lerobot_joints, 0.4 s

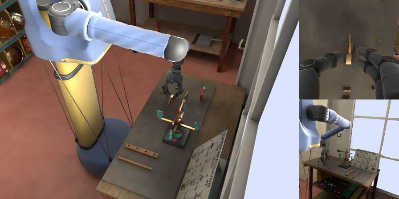R joints 86 3 -124 101 -69 -5 12, 564 43 65, -7 -20 -98, -99 9 5, 30, tips 0 -27 176, 15 26 178, -15 25 178. Torso joints 905. Base. Camera 887 -1278 1413, -24 65 -72, 95 32 -3
{"j1.pos": 85.9, "j2.pos": 3.5, "j3.pos": -123.7, "j4.pos": 101.0, "j5.pos": -68.7, "j6.pos": -5.1, "j7.pos": 12.0, "grip.pos": 20, "thumb_x.pos": 0.0, "thumb_y.pos": -26.8, "thumb_z.pos": 176.3, "index_x.pos": 15.2, "index_y.pos": 25.9, "index_z.pos": 177.9, "middle_x.pos": -15.2, "middle_y.pos": 25.5, "middle_z.pos": 177.8, "t1.pos": 904.9, "forward.pos": 0.0, "left.pos": 0.0, "turn_left.pos": 0.0}

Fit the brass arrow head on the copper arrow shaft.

{"j1.pos": 84.2, "j2.pos": 3.0, "j3.pos": -124.5, "j4.pos": 99.1, "j5.pos": -67.9, "j6.pos": -6.1, "j7.pos": 11.0, "grip.pos": 20, "thumb_x.pos": 0.0, "thumb_y.pos": -26.4, "thumb_z.pos": 176.2, "index_x.pos": 15.2, "index_y.pos": 26.0, "index_z.pos": 177.9, "middle_x.pos": -15.2, "middle_y.pos": 24.8, "middle_z.pos": 177.7, "t1.pos": 905.0, "forward.pos": 0.1, "left.pos": 0.0, "turn_left.pos": 0.0}
